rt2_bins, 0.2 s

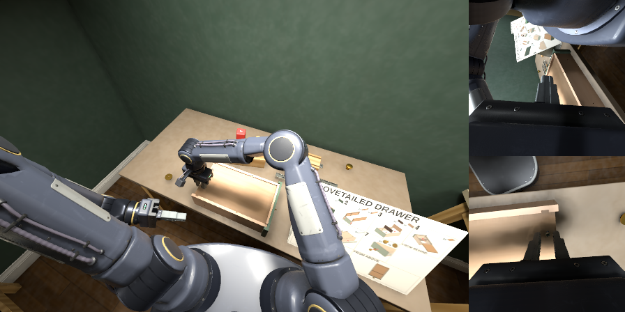R 395 220 917, 0 0 -100, 25 97 0, 22. L 211 211 1033, 19 -92 -34, -7 33 -94, 0. Base. Camera 47 15 1582, 62 11 -78, 17 -99 0

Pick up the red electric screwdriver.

0 128 128 141 128 128 128 204 128 128 128 128 128 128 255 128 128 128
